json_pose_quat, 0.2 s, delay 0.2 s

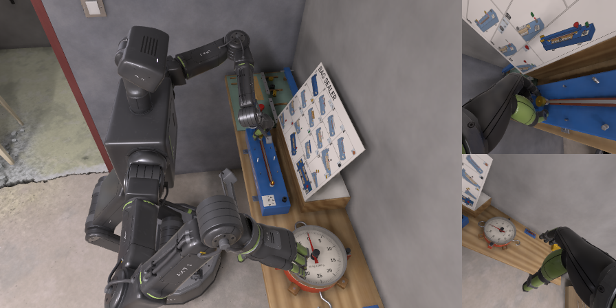R 343 -478 429, 0 0 -100, 100 0 0, 96, tips 15 -12 123, 21 106 124, 4 106 125, -13 107 122, -28 104 102. L 422 158 82, -14 18 -97, -82 -58 1, 18, tips 15 -24 124, 15 -70 125, 6 -44 74, -10 -41 66, -21 -39 59. Base. Camera 233 -730 1095, 5 62 -79, 100 -5 3
{"right": {"position": [0.343, -0.478, 0.429], "rotation": [0.000, 0.706, 0.708, 0.000], "gripper": 0.096, "thumb": [0.015, -0.012, 0.123], "index": [0.021, 0.106, 0.124], "middle": [0.004, 0.106, 0.125], "ring": [-0.013, 0.107, 0.122], "little": [-0.028, 0.104, 0.102]}, "left": {"position": [0.422, 0.158, 0.082], "rotation": [0.049, -0.882, 0.457, 0.106], "gripper": 0.018, "thumb": [0.015, -0.024, 0.124], "index": [0.015, -0.070, 0.125], "middle": [0.006, -0.044, 0.074], "ring": [-0.010, -0.041, 0.066], "little": [-0.021, -0.039, 0.059]}, "base": [0.000, 0.000, 0.000]}

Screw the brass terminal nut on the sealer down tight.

{"left": {"position": [0.426, 0.162, 0.083], "gripper": 0.017, "thumb": [0.015, -0.023, 0.125], "index": [0.015, -0.068, 0.125], "ring": [-0.010, -0.041, 0.065]}}
